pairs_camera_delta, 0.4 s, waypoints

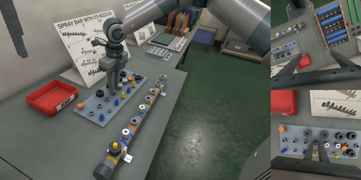R -97 -4 694, -10 78 61, 53 -48 70, 20. L -272 -49 264, -10 78 61, -63 43 -65, 128. Base. Camera 470, 10 -78 -61

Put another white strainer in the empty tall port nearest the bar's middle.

R: position x=+4 y=-20 z=-17 rotation rx=+0.0 ry=+0.0 rz=+0.1 grip=-20 | L: position x=+0 y=+0 z=+0 rotation rx=-0.1 ry=+0.0 rz=+0.0 | base forward=+0 left=+0 turn_left=+0.0
